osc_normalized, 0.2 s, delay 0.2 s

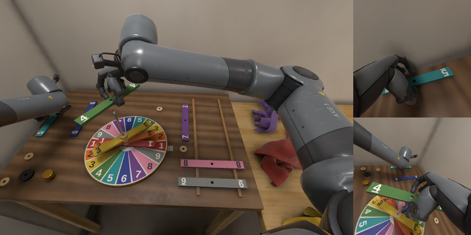R 521 92 218, -18 21 -96, 84 54 -4, 12, tips 17 26 108, 26 64 110, 6 45 63, -14 43 57. L 733 421 21, 27 -5 -96, -7 -100 3, 24, tips 17 -19 108, 26 -74 109, 6 -43 74, -13 -40 66. Base. Camera 128 -18 526, 67 -15 -72, -22 -98 0

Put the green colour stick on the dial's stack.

[-0.055, 0.002, -0.028, -0.025, -0.015, 0.001, 1.00, 0.000, 0.000, 0.000, 0.000, 0.000, 0.000, 0.000, 0.000, 0.000, 0.000, 0.000, 0.000, 0.000, 0.000, 0.000, 0.000, 0.000, 0.000, 0.50, 0.000, 0.000, 0.000, 0.000, 0.000, 0.000, 0.000, 0.000, 0.000, 0.000, 0.000, 0.000, 0.000, 0.000, 0.000]
